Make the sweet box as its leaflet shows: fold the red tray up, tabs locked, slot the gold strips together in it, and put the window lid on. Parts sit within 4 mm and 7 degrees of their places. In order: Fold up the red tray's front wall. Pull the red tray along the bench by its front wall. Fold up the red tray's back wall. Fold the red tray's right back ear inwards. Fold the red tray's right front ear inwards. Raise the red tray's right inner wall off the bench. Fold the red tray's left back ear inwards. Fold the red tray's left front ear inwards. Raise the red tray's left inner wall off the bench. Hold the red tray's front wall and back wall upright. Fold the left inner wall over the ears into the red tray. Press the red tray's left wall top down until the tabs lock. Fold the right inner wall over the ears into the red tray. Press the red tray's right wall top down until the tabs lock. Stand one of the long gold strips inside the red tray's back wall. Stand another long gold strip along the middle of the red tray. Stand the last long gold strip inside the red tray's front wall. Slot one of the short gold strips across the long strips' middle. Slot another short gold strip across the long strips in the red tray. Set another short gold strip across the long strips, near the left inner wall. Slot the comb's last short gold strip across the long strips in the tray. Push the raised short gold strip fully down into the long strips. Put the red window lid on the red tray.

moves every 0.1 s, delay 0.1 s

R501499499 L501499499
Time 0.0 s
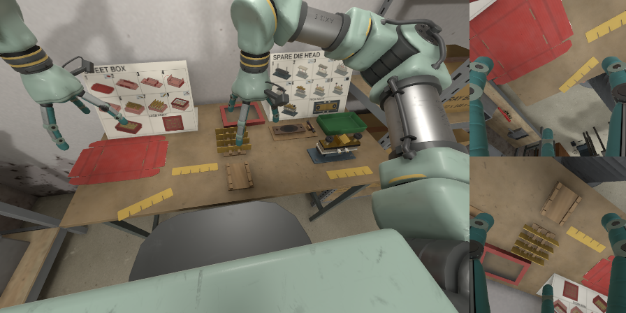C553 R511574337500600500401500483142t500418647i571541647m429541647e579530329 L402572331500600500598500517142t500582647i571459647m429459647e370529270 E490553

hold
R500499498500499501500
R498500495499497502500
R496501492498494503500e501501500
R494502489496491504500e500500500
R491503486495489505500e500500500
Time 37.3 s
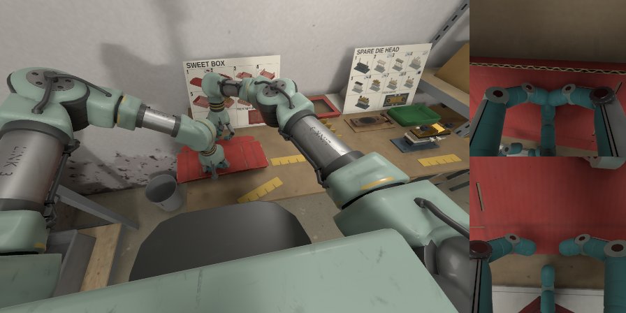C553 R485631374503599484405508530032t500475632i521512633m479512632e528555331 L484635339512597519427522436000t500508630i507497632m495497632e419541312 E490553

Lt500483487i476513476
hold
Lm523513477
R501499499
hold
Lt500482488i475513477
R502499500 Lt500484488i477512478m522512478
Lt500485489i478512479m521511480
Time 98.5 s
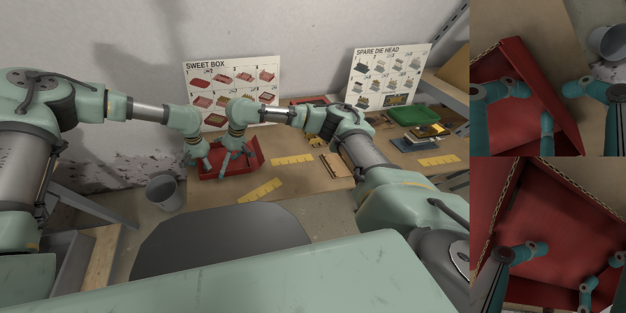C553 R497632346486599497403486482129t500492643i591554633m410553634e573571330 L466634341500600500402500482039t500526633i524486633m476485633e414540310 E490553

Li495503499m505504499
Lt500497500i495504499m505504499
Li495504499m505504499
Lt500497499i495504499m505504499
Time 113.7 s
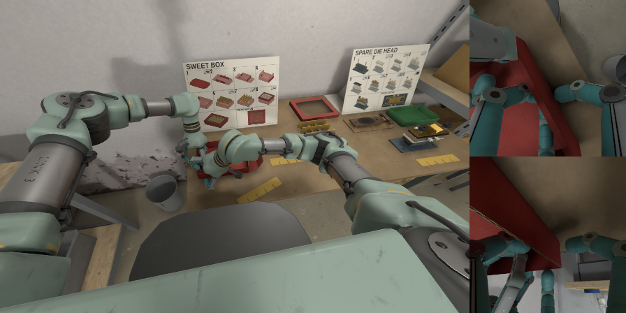C553 R472629327449585516434474429049t500469633i528516632m471517633e570590324 L464635343506594465401500485009t500518631i509493635m495494634e420552313 E490553

Rm510493503 Lt500496500
Lt500497500i500502499m493500500
Rm510492502
Lm496501501
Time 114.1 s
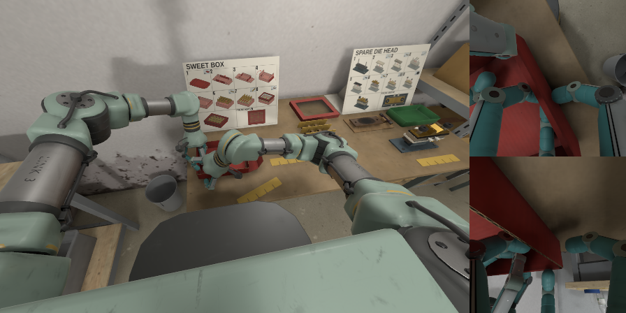C553 R472629326449585515434474429048t500469633i528516632m472517633e570590324 L464635344505594466401500485009t500514632i510494635m490493633e420552313 E490553

Lm497501501
R501511499m509492501 Lt500504500i506498499m491497501
R501501499 Lt500507501i510496498m488496500
R507488500m509492501 Li511496497m487496499
R524475504498501496500 Lt500503501i506497499m490496500
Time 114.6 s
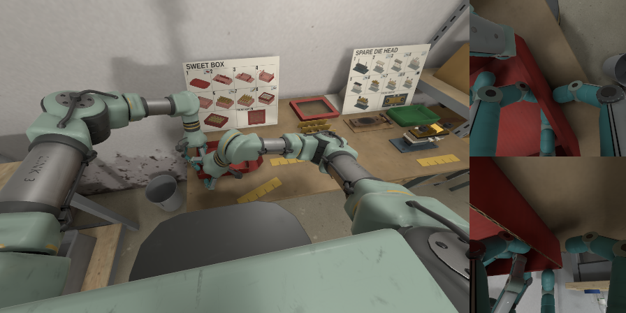C553 R472629326450586515434474430047t500469633i528516632m473516634e570588325 L464634344505594466401500485021t500519632i516491633m484491632e420551313 E490553

R543465510496504496500m506495499 Li501499500m492497501
R559462520491510496500m496503498e549459502 L501498498t500499500i498500501
R565468527486516494500m493506498e553461497 L501495497m495499502
R566476534482521493500 L501492497m498499502
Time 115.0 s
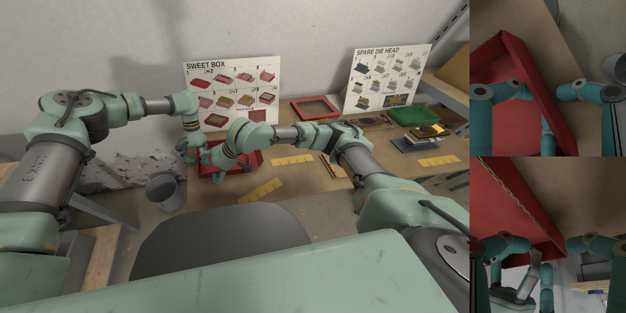C553 R486619330455588513429473435043t500468633i528516632m478511633e584576325 L464634343505594466401500485028t500520633i518489633m478489632e420551312 E490553

R565481539480524492500 L500488498m500500502
R565484541480526490500 L499484499m505501500
R566486540480526491500 L499478499501500501500m506502500
R568492535482522496500 L499471498504500501500
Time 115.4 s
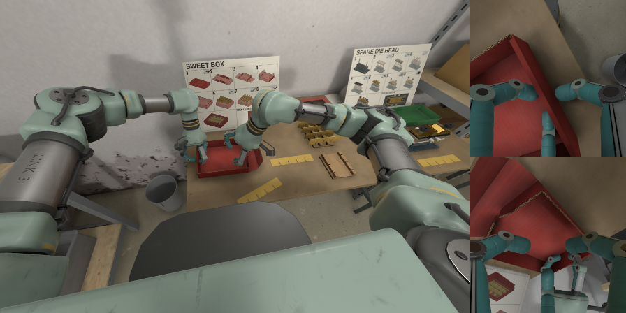C553 R507614342466594503412469463047t500468633i528516632m473515632e596565322 L464631343505594466401500485027t500520633i518490633m479489633e419548312 E490553

R568501529486517503500 L503469497508500500500
R561516520490510510500 L514476497516499497500
R549530512495505513500 L526488497522498494500
R531539505497502511500 L535499498524498492500
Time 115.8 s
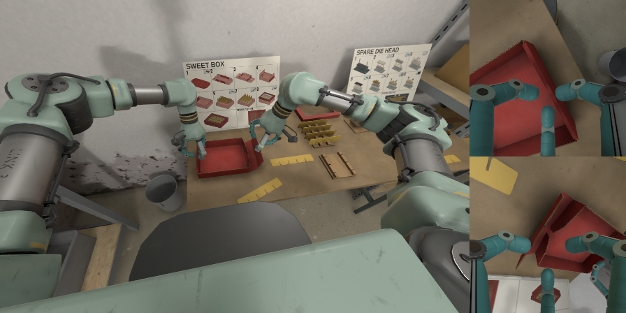C553 R528615351462592494409462485047t500468633i528516632m473516632e610566313 L466622343506597476401502485024t500520633i518490633m482490633e414540310 E490553

R515539501499500507500 L539507500522498492500e498500499
R504527500500500503500 L538515501516499493500
L533519501510500495500
L522515500
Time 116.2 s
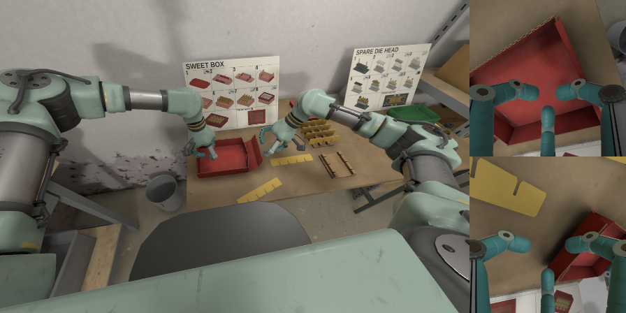C553 R534627353455589493412454487047t500468633i528516632m473516632e613572309 L478625344514599499402514484024t500520633i518490633m482490633e415541310 E490553

hold
L503501499501500500500
hold
R499499498
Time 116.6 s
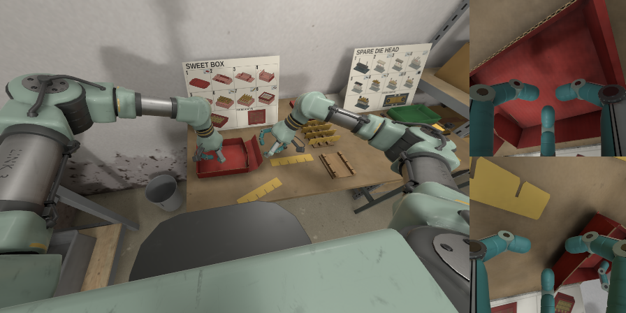C553 R534627352455589493412454487047t500468633i528516632m473516632e613572309 L482628344515599501402515485024t500520633i518490633m482490633e417543311 E490553

hold
L499499499
L498499499
L497499499
hold
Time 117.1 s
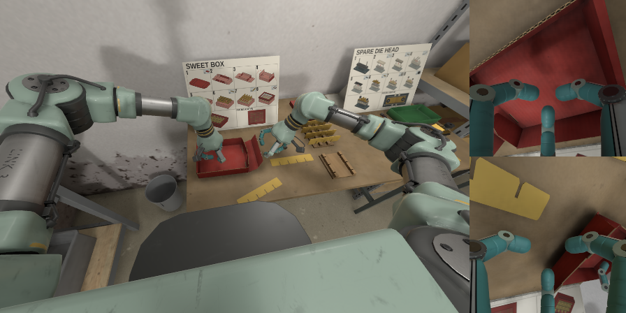C553 R534627352455589493412454487047t500468633i528516632m473516632e613572309 L482628345515599502402515485024t500520633i518490633m482490633e417543311 E490553

hold
hold
L500503498t500499500i498501500m502501500
L500508499501499499500t500496500i496503500m505503500
L500513499t500496500i496503500
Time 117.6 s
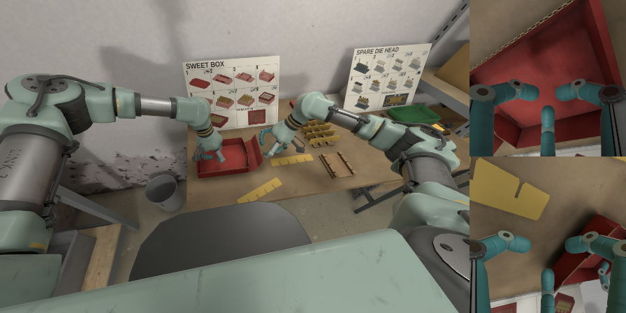C553 R534627352455589493412454487047t500468633i528516632m473516632e613572309 L482629345515599502402515485022t500519633i517490633m483491633e417543311 E490553

L500515499t500496500i495503500m505503500
L499514499501500500500t500496500i495502500m505503499
L500512498t500496500i495502500m505503500
L499510499t500496500i495503500m505502500
